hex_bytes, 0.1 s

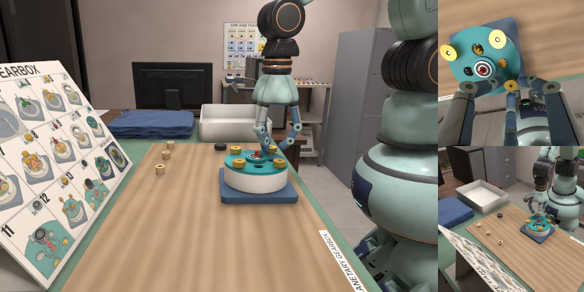R 118 190 605, 0 100 -1, 67 0 74, 29, tips 0 -23 146, 19 11 146, -20 11 146. Base. Camera 288, 0 31 95, 100 -1 0

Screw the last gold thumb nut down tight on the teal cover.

7F980A7FF7FE7FF535C77800800800800800800800800800800800800
